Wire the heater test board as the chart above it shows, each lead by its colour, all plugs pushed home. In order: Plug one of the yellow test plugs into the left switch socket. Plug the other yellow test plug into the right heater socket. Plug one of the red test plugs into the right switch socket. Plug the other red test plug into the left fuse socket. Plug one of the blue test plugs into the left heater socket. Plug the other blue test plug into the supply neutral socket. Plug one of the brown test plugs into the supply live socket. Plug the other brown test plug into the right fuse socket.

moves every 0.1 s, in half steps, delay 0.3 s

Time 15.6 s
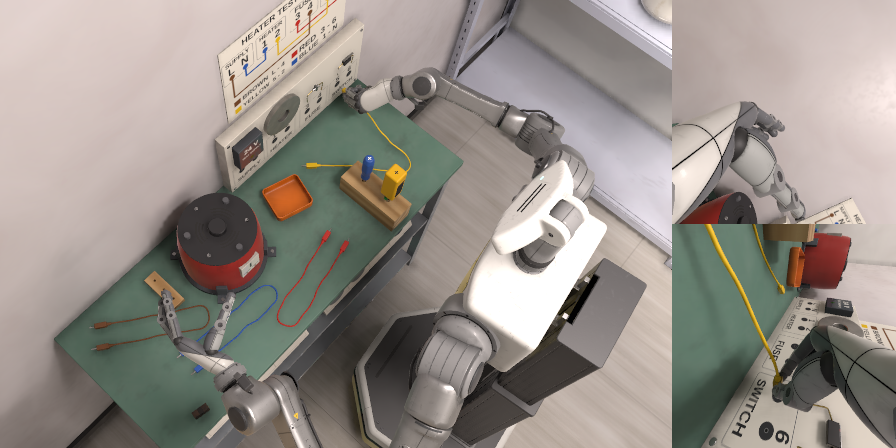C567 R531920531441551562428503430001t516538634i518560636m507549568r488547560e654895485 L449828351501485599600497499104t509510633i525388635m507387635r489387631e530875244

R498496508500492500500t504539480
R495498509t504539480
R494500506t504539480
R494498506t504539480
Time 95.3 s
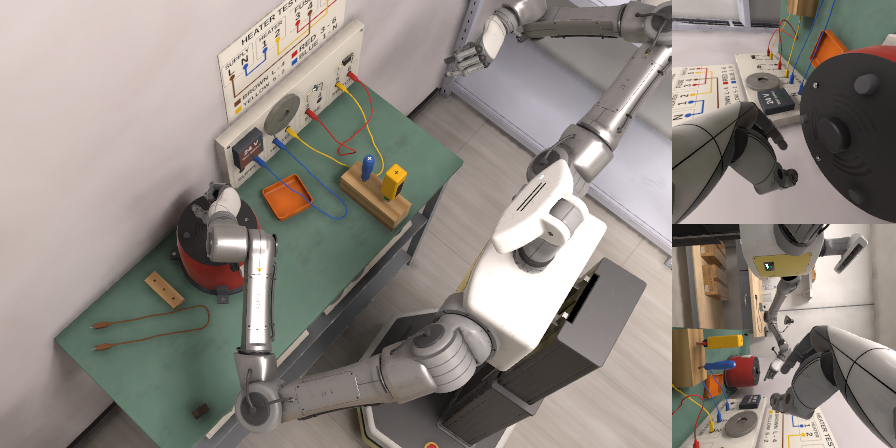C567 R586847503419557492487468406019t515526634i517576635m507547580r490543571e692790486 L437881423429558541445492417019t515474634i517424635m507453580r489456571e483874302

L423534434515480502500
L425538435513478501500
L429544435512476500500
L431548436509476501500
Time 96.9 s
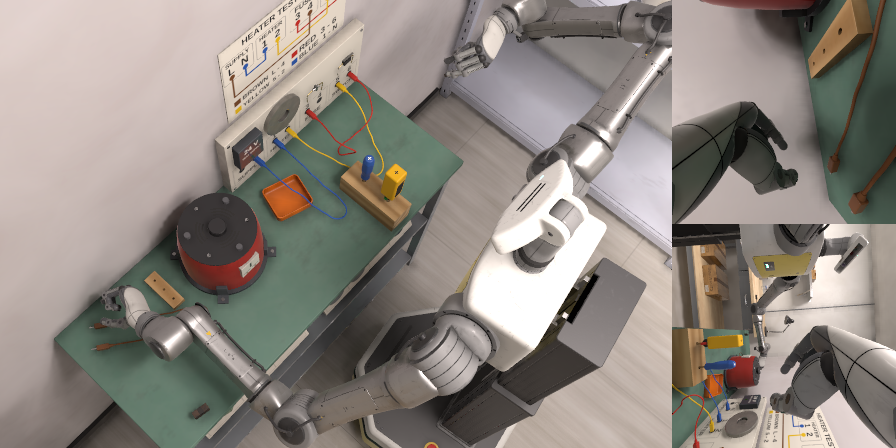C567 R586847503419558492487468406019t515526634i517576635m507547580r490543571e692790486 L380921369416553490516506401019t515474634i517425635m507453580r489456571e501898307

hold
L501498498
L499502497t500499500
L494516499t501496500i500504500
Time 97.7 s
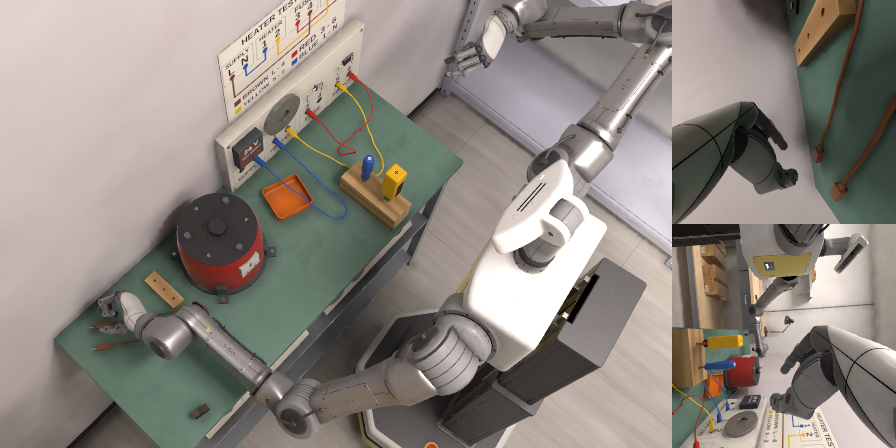C567 R586847503419558492487468406019t515526634i517576635m507547580r490543571e692790486 L379926368416553486519504402016t515472634i517426635m507453580r489456571e501899312

L498528499t501497500i500505500
L499516497t501497500i500505500
L501508498t500497500i500505500
L501504498t500497500i500505500
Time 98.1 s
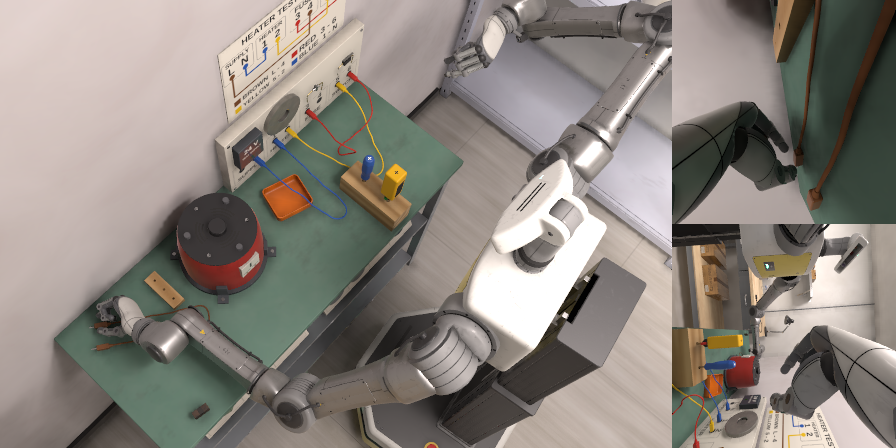C567 R586847503419558492487468406019t515526634i517576635m507547580r490543571e692790486 L376935368417554487519505402009t516467634i517431635m507453580r489456571e500898314

Lt500497500i500505500
L501498498t501496500i501505500
Lt500494498i501507497
Lt502480492i504521491m500500497r500500498
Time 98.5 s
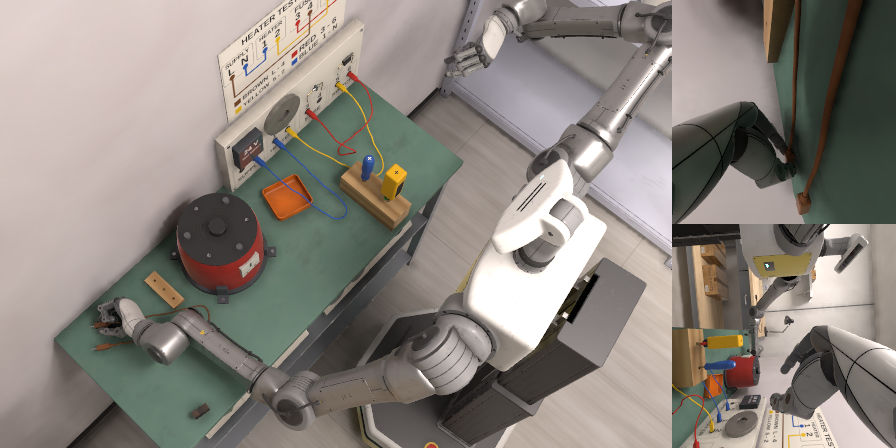C567 R586847503419558492487468406019t515526634i517576635m507547580r490543571e692790486 L376937368417554487519505402004t516464634i517436636m507453580r489456571e500898314

Lt504467485i507532483r500500497
Lt504463482i507534481m500500496r500500497
Lt504463482i507535480m500500497r500500497
L501494498t505462481i508536479m500500497r500500497
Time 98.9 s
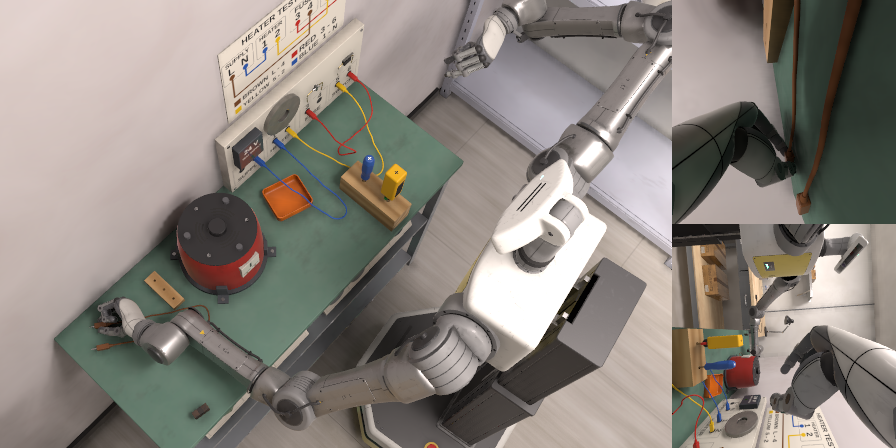C567 R586847503419558492487468406019t515526634i517576635m507547580r490543571e692790486 L376937368417554487519505402000t517462634i518439635m507453578r489456569e500898314

L503474499t505462480i508537478m500500497r500500497
L506448499500502500500t505461480m500500497r500499497e498498487
L520422498498504499500t505461480i508538477m500500497r500499497e499496471
L532404501496506500500t505462480m500500497r500499497
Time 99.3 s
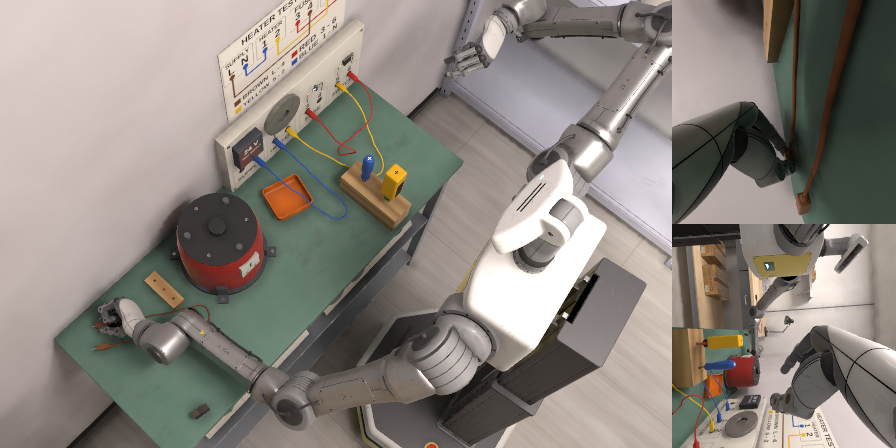C567 R586847503419558492487468406019t515526634i517576635m507547580r490543571e692790486 L376935368417554487519505402000t517462633i517439635m507452575r489456566e500898314

L543400503492508498500t505462480m500500497r500499497
L547400503490512496500t505462480m500500497
L550402503491514495500t505462480m500500497r500499498
L550404503489516495500t505462480m500499498r500499499
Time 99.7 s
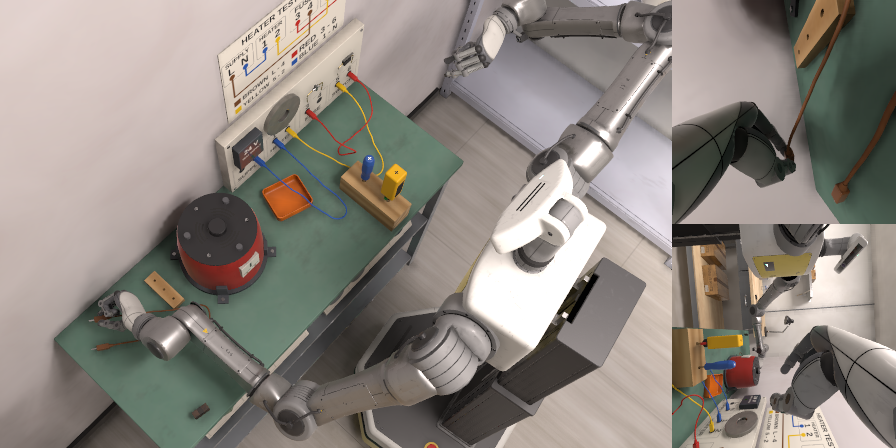C567 R586847503419557492487468406019t515526634i517576635m507547580r490543571e692790486 L381918369416554488515502401000t517461633i518439635m507452571r489455562e500897305

L551404505489518495500t505462480e472452457
L551402505487520494500t505462480e469446462
L552400504487520494500t505462480
L552400504486520496500t505462480
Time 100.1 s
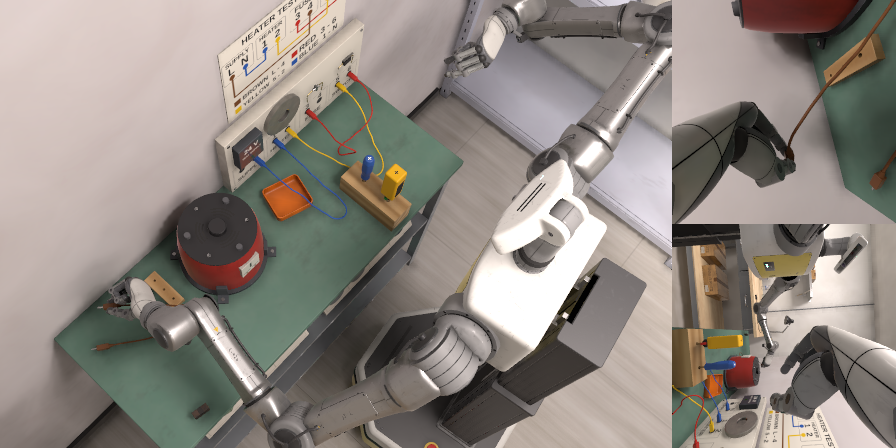C567 R586847503419557492487468406019t515526634i517576635m507547580r490543571e692790486 L392897370417555493505494400000t517461633i518439635m507452568r489454560e496888293

L552402504486520496500t505462480
L550402503486522496500t505462480
L550402503486522496500t505462480
L549402504486522496500t505462480e470430496
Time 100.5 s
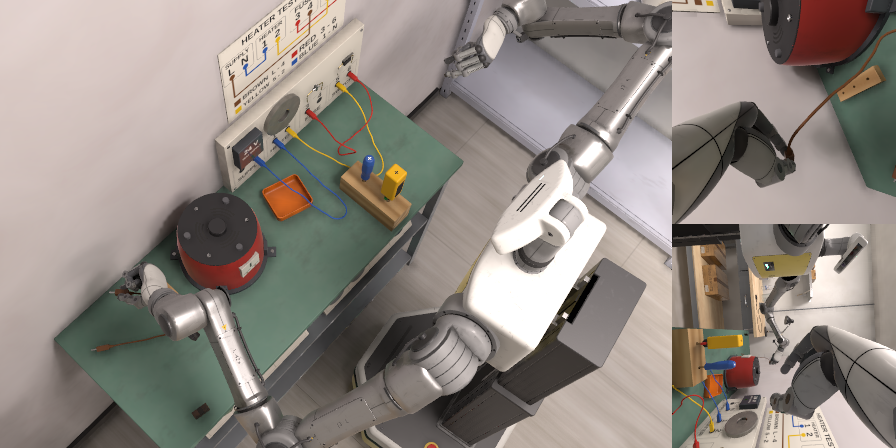C567 R586847503419557492487468406019t515526634i517576635m507547580r490543571e692791486 L403876372417556499490484402000t517461633i518439635m507451568r489454560e489875286

L551402505486522496500t505462480
L552402504488520497500t505462480
L552400504489520498500t505462480
L552400504488522500500t505462480
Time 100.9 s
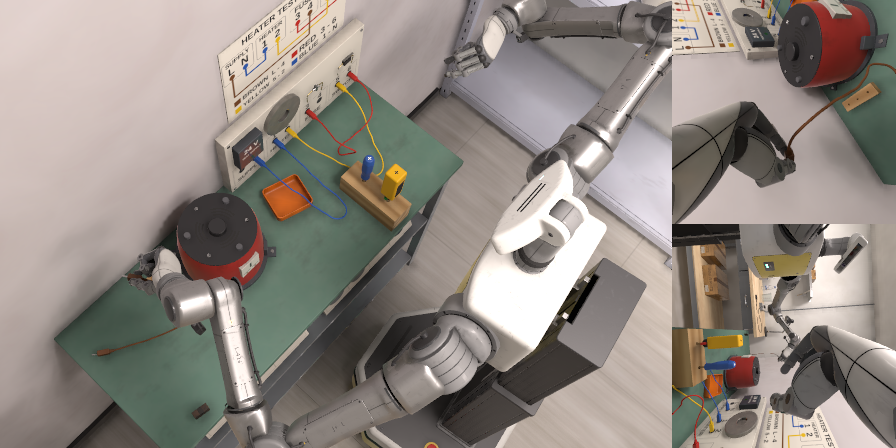C567 R586847503419557492487468406019t515526634i517576635m507547580r490543571e692790486 L414856373419558506474474407000t517461633i518439635m507451568r489454560e483859283

L552402504488522500500t505462480
L553402505488520500500t505462480
L556404509490520501500t505462480e478436531
L559410515490518501500t505462480
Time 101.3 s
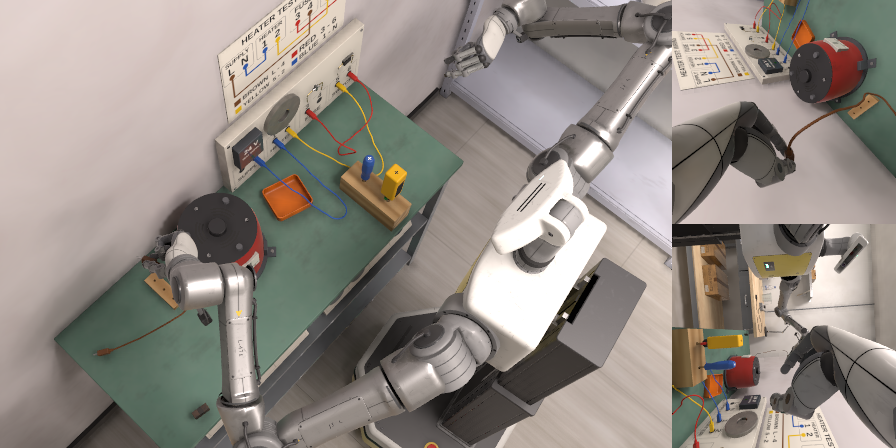C567 R586847503419558492487468406019t515526634i517576635m507547580r490543571e692790486 L426835375420558514460465415000t517461633i518439635m507451568r489454560e479843283

L568424528491518499500t505462480
L576436540493518500500t505462480
L582456550493516503500t505462480
L584472559493516503500t505462480
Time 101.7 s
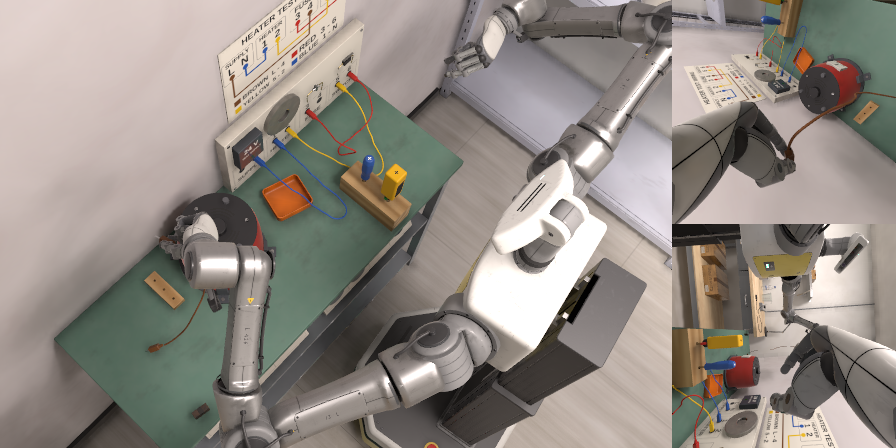C567 R586847503419558492487468406019t515526634i517576635m507547580r490543571e692790486 L438815378421558520449458425000t517461633i518439635m507451568r489454560e474830290

L585482564494514501500t505462480
L584488566496512502500t505462480
L583492568498512503500t505462480e492462559
L583494568499510502500t505462480e494462562
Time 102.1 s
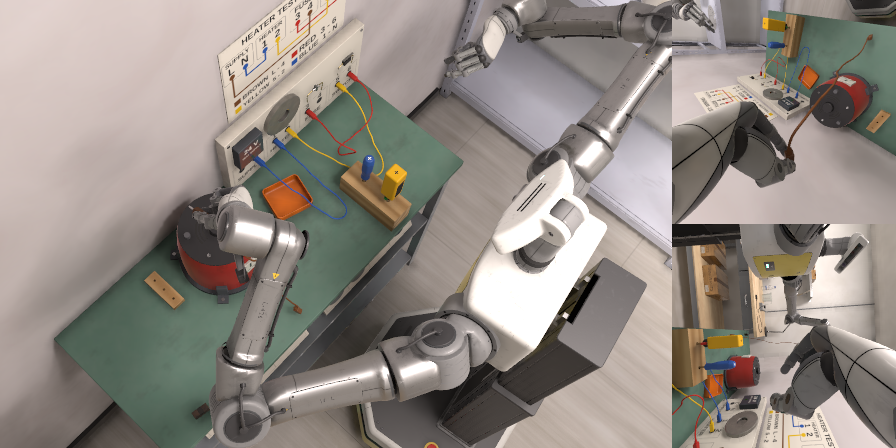C567 R586847503419558492487468406019t515526634i517576635m507547580r490543571e692790486 L458807393423558527441452435000t517461633i518439635m507451568r489454560e470822303

L584496566500508500500t505462480e496470575
L583502568500506500500t505462480e497482585
L574520567t505462480
L563538565502502501500t505462480
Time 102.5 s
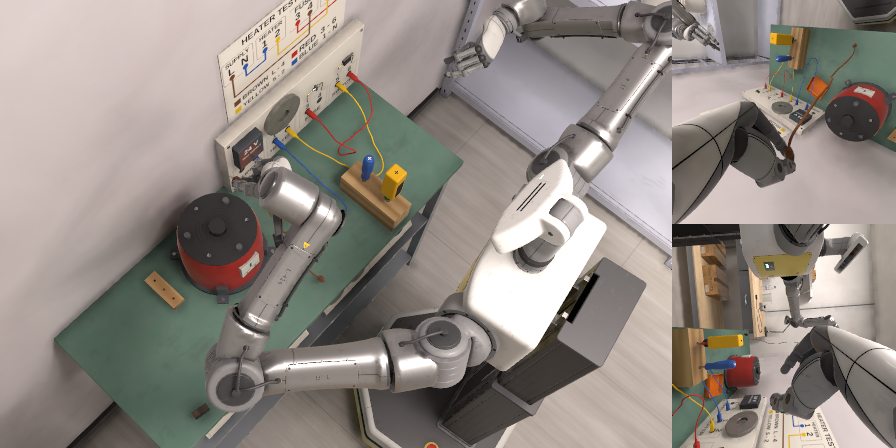C567 R586847503419558492487468406019t515526634i517576635m507547580r490543571e692790486 L474806406423557530439449439000t517461633i518439635m507451568r489454560e469814318

L543564557t505462480
L522586544t505462480
L504598531503502502500t505462480
L494602525503504502500t505462480
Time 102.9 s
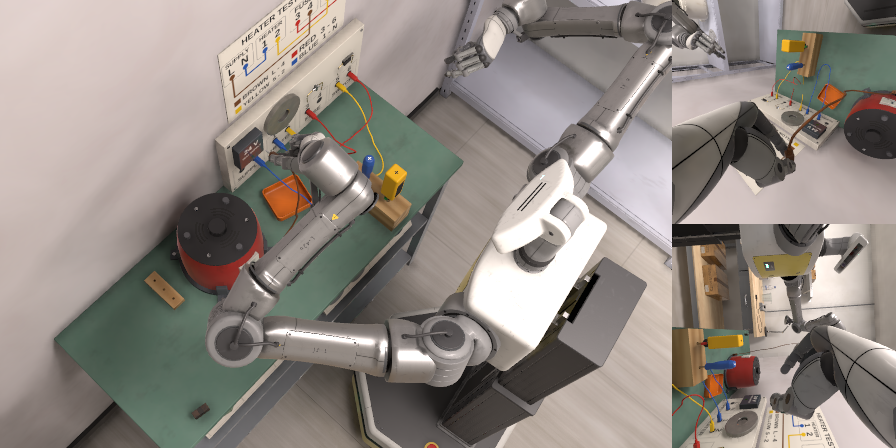C567 R586847503419558492487468406019t515526634i517576635m507547580r490543571e692790486 L490814423423556531438449440000t517461633i518439635m507451568r489454560e469815335

L490604524503504502500t505462480
L490606524t505462480
L491606523502502504500t505462480e512596503
L489606521t505462480e518602502
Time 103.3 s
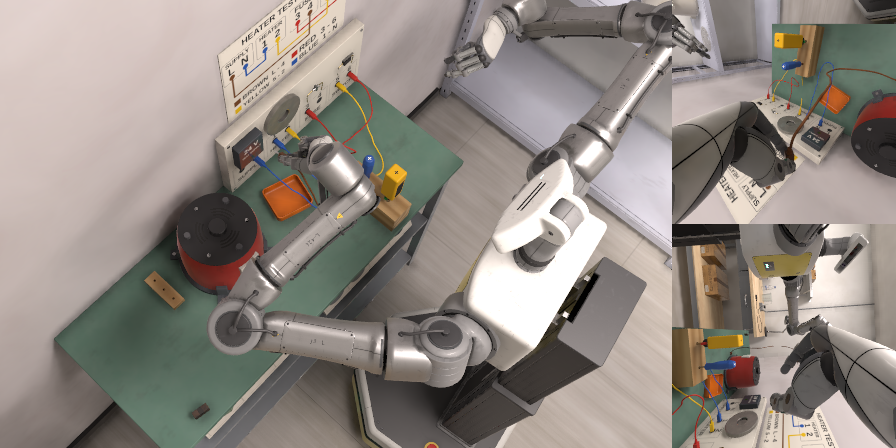C567 R586847503419558492487468406019t515526634i517576635m507547580r490543571e692790486 L490833430423555533438449440000t517461633i518439635m507451568r489454560e469831337

L487606520502502504500t505462480e521594496
L489606521502502504500t505462480
L489606521502502504500t505462480
L486606522502500504500t505462480
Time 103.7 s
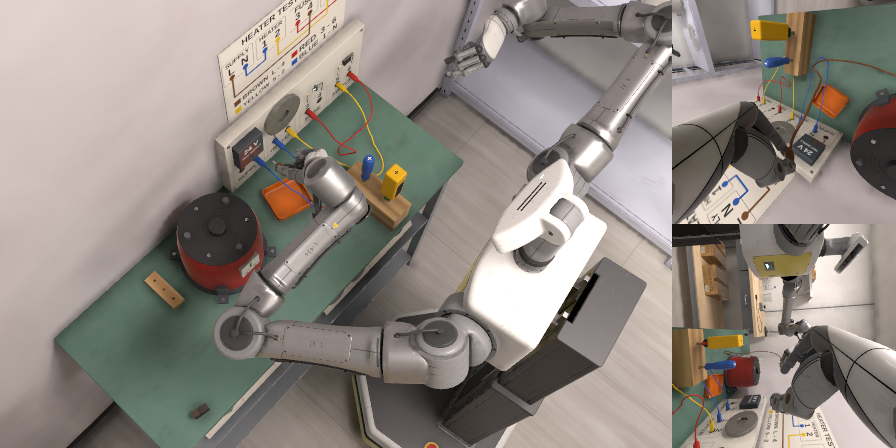C567 R586847503419558492487468406019t515526634i517576635m507547580r490543571e692790486 L487859437422553534438448441000t517461633i518439635m507451568r489454560e472851337

L486604522504500505500t505462480
L488606523t505462480
L488606523502502504500t505462480
L485604524502502504500t505462480
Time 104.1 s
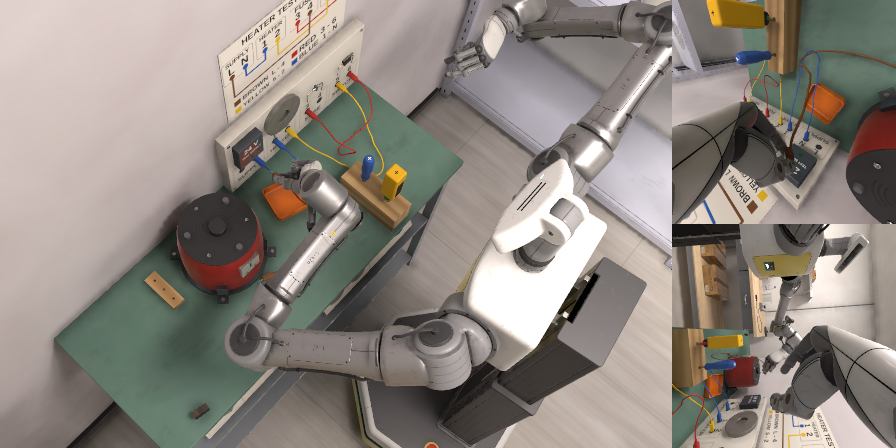C567 R586847503419558492487468406019t515526634i517576635m507547580r490543571e692790486 L485882442421551535440447440000t517461633i518439635m507451568r489454560e477866336

L483604524t505462480
L476600527503502502500t505462480
L465580537t505462480
L455558543t505462480
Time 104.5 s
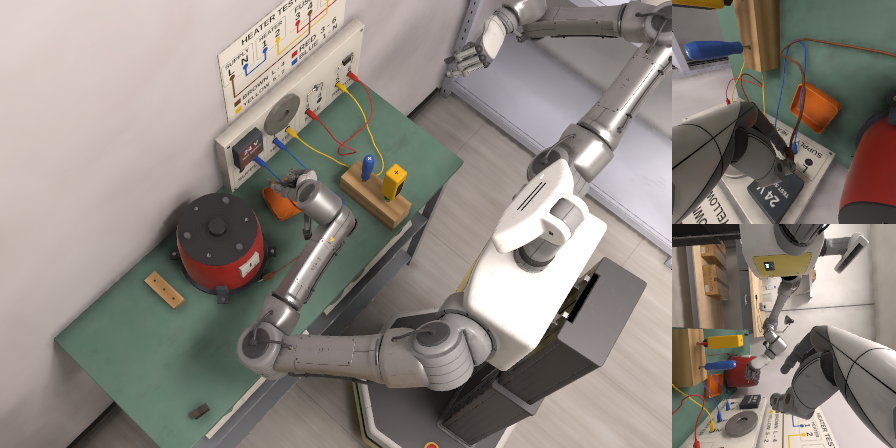C567 R586847503419558492487468406019t515526634i517576635m507547580r490543571e692790486 L482902448420549536440447440000t517461633i518439635m507451568r489454560e484877336

L451536541501502503500t505462480
L455520535t505462480
L466510524t505462480
L478504512t505462480
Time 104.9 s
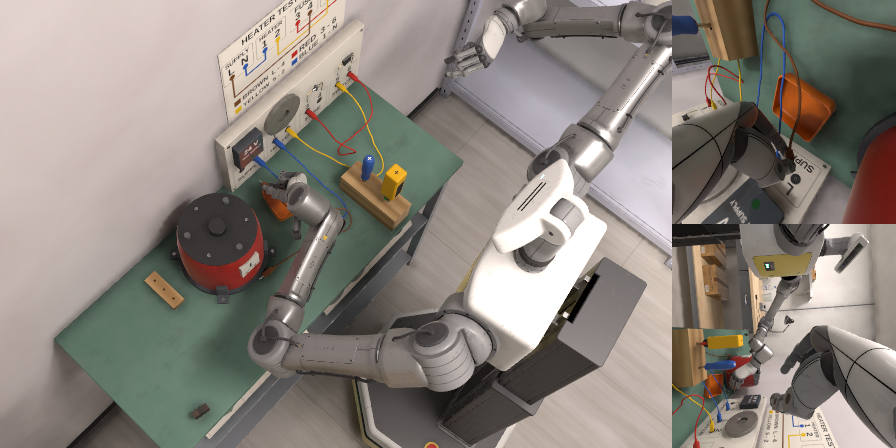C567 R586847503419558492487468406019t515526634i517576635m507547580r490543571e692790486 L475918457420548537440447440000t517461633i518439635m507451568r489454560e487881341

L486500503t505462480
Lt505462480
Lt505462480
Lt505462480
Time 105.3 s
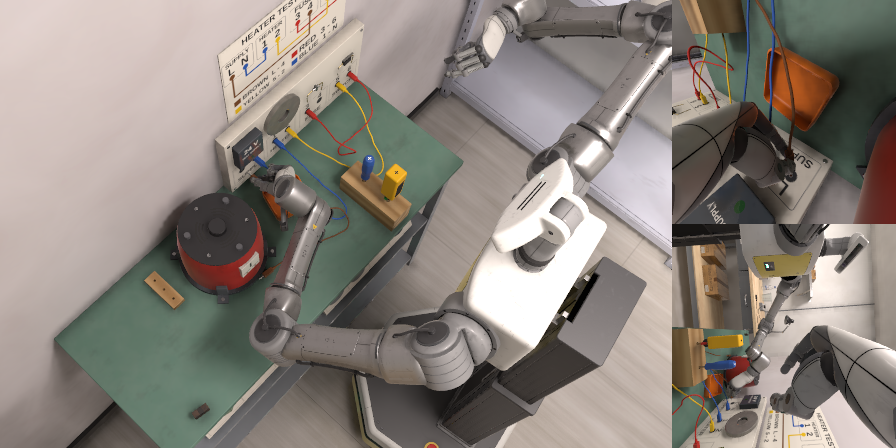C567 R586847503419558492487468406019t515526634i517576635m507547580r490543571e692790486 L469920463420547537441446440000t517461633i518439635m507451568r489454560e487880345

Lt505462480
Lt505462480
L498498496t505462480
L495498497499498497500t505462480
L494496499t505462480
L494498501t505462480
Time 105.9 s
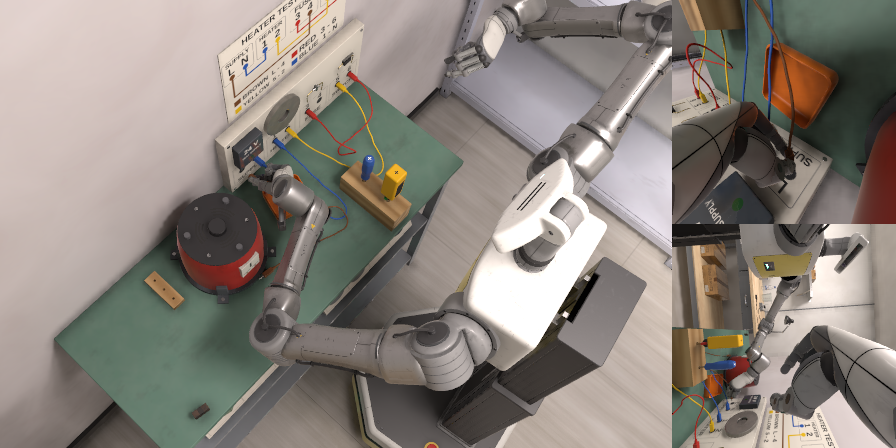C567 R586847503419557492487468406019t515526634i517576635m507547580r490543571e692790486 L468920463420547537440447440000t517461633i518439635m507451568r489454560e487880345

L495498504t506462480
L495498504t506462480
L493498503t506462480
L493498503t506462480
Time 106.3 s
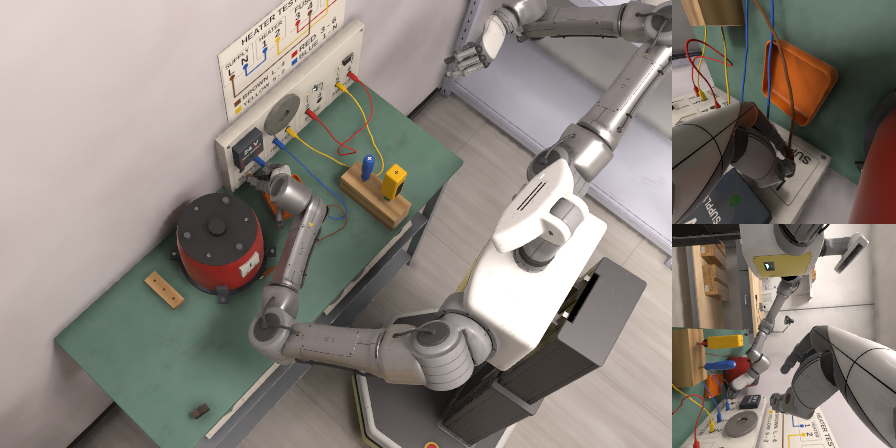C567 R586847503419558492487468406019t515526634i517576635m507547580r490543571e692790486 L467920463420548536440447440000t517461633i518439635m507451568r489454560e487879346

L493498503t506462480
L495498504t506462480
L492498505t506462480
L492500505t506462480
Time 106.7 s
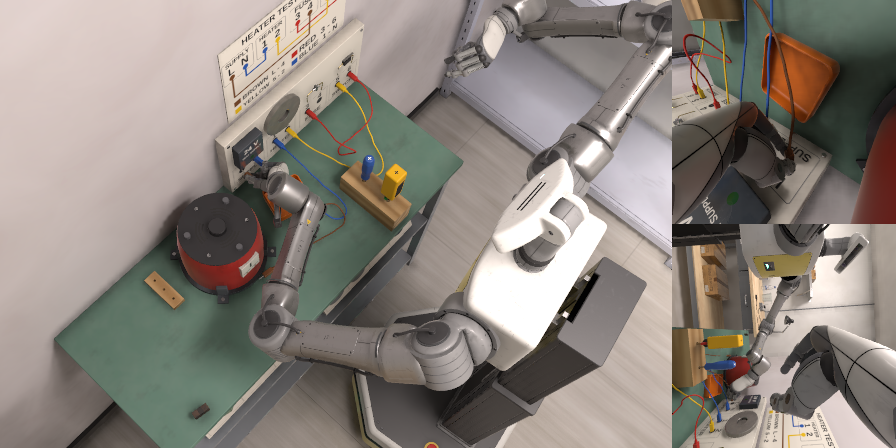C567 R586847503419557492487468406019t515526634i517576635m507547580r490543571e692790486 L465920465420548536440447440000t517461633i518439635m507451568r489454560e487879347

L492500505t506462480
L494500501t506462480
Lt506462480
Lt506462480
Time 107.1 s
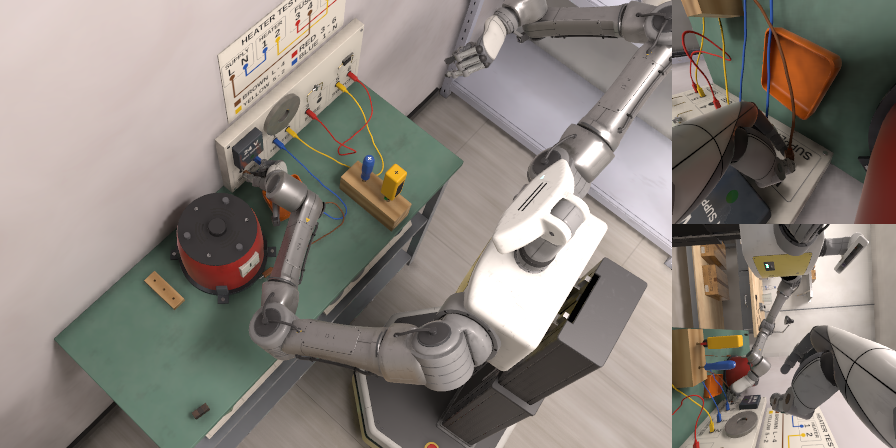C567 R586847503419557492487468406019t515526634i517576635m507547580r490543571e692790486 L464920466420548536440447440000t517461633i518439635m507451568r489454560e487878348

Lt506462480
L494500501500498500500t506462480
L489500507498496499500t506462480
L485500509499496497500t506462480
L482500510t506462480
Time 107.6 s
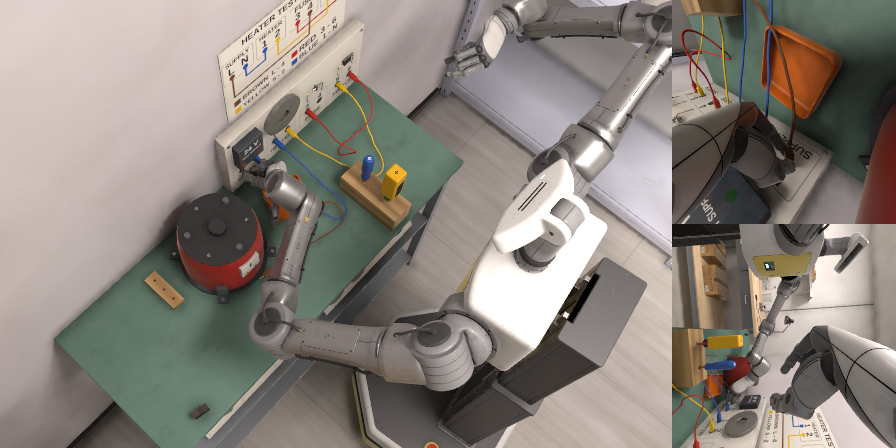C567 R586847503419557492487468406019t515526634i517576635m507547580r490543571e692790486 L464920466420548536440447440000t517461633i518439635m507451568r489454560e487878348

L482502510t506462480
L487502506t505462480
Lt505462480
Lt505462480
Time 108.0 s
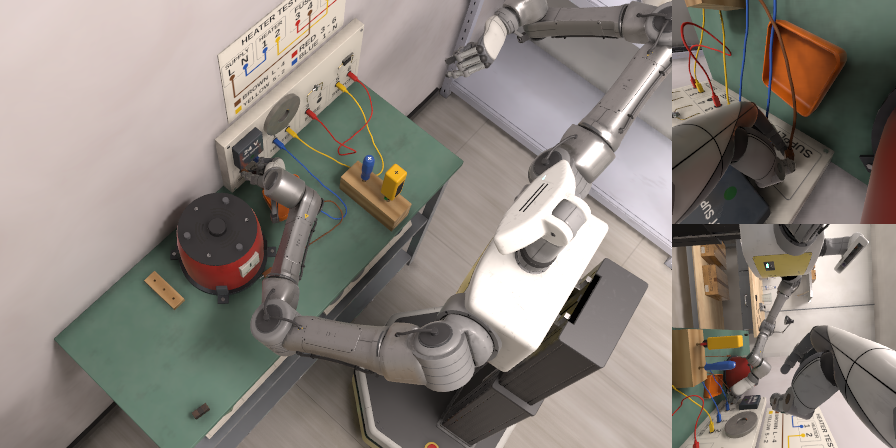C567 R587847503419557492487468406019t515526634i517576635m507547580r490543571e692790486 L463920467420550534441448439000t517461633i518439635m507451568r489454560e487877350

Lt505462480
L489502503t502479492i503521491
L493500500t500499500i500501500
L497500498t500501500i499500500
L498500496i498499500
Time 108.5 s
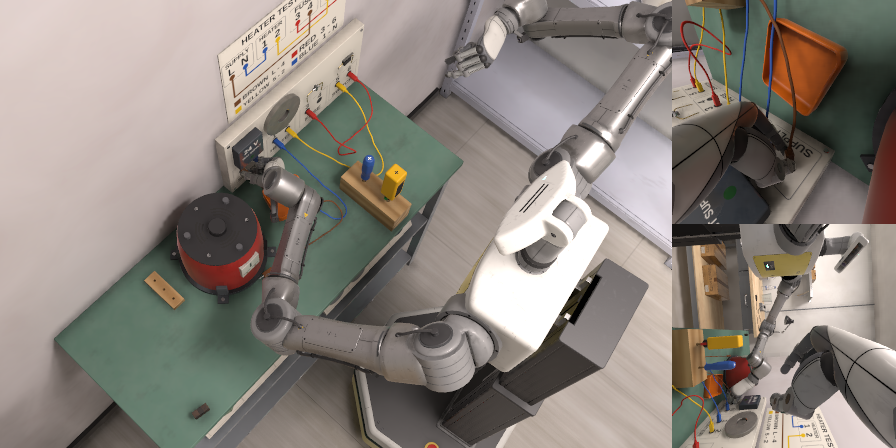C567 R587847503419557492487468406019t515526634i517576635m507547580r490543571e692791486 L463920467420549534441448439000t517461633i518439635m507451568r489454560e487877350

L504494493t500500499i499499499
L514484490
L522476488t500504499i499496499m500500501
L523474489t499508501i499492500m500499504r500502505
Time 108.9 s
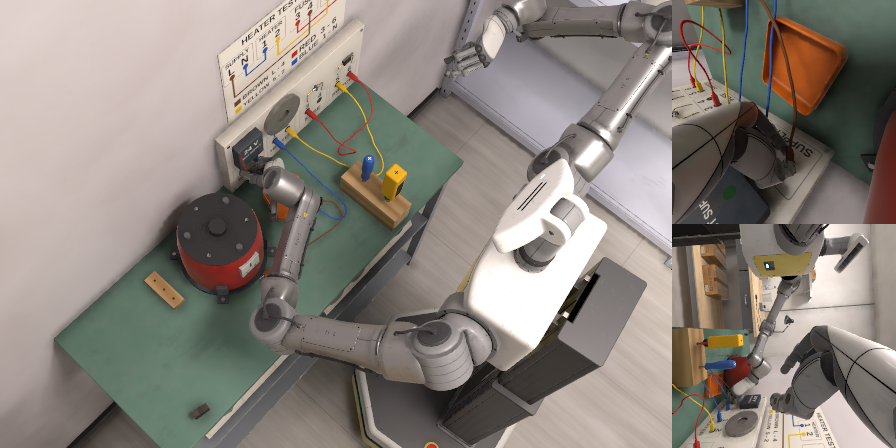C567 R586847503419558492487468406019t515526634i517576635m507547580r490543571e692790486 L463920467420549534441447439004t516464634i518437636m507451568r489454560e487877350

L519478488t498510501i498488500m500501507r500503507
L511484493i499492500m500504506r500503507
L508492495m500502506r500501506
L504496498m500501504r500500504
